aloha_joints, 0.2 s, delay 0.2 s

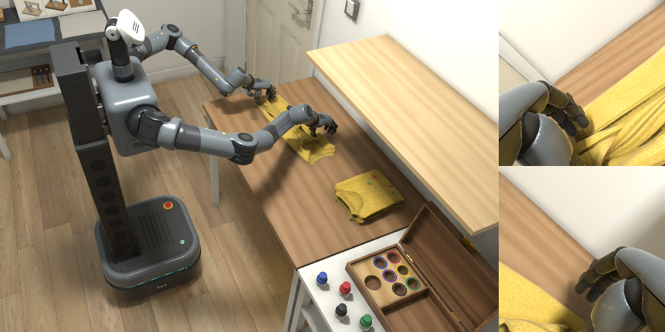R joints 68 45 -78 70 46 -36 54, 788 -164 34, 19 3 -98, 97 15 19, 47, tips 17 15 124, 26 78 124, 6 79 125, -15 79 121. L joints 66 55 -84 104 23 -65 95, 660 125 33, 21 3 -98, -97 -14 -21, 47, tips 17 -15 124, 26 -79 124, 6 -79 125, -15 -79 121. Torso joints 511. Base. Camera -90 -1329 1300, 29 63 -72, 92 -40 3
[1.145, 0.961, -1.468, 1.823, 0.405, -1.129, 1.661, 0.49, 0.017, -0.015, 0.124, 0.026, -0.079, 0.124, 0.006, -0.079, 0.125, -0.015, -0.079, 0.121, 1.183, 0.784, -1.357, 1.224, 0.799, -0.635, 0.945, 0.49, 0.017, 0.015, 0.124, 0.026, 0.078, 0.124, 0.006, 0.079, 0.125, -0.015, 0.079, 0.121, 0.511, 0.000, 0.000, 0.000]

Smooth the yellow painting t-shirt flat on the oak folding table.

[1.161, 0.953, -1.455, 1.793, 0.432, -1.117, 1.633, 0.49, 0.017, -0.015, 0.124, 0.027, -0.078, 0.124, 0.006, -0.079, 0.125, -0.015, -0.079, 0.121, 1.211, 0.749, -1.357, 1.160, 0.849, -0.630, 0.894, 0.49, 0.017, 0.014, 0.124, 0.026, 0.078, 0.124, 0.006, 0.079, 0.125, -0.015, 0.079, 0.121, 0.511, 0.000, 0.000, 0.000]
